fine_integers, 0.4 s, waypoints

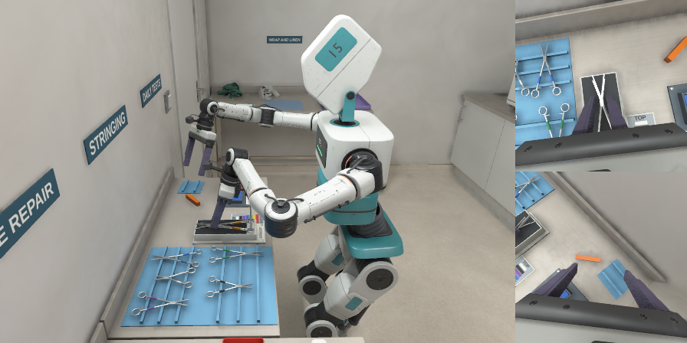R 632 -168 125, 28 23 -93, 62 -78 0, 112. L 522 129 54, 33 0 -94, 0 -100 0, 26. Base. Camera 387 1240 778, -1 -90 -43, -100 1 0
63209,-16790,12503,-28072,-9791,-5177,11160,52211,12880,5363,-30942,-4,-5228,2601,0,0,0

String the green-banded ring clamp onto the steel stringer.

63205,-16797,12508,-28073,-9790,-5177,11160,50855,14420,7917,-31079,-4451,-5281,2601,-13,0,1
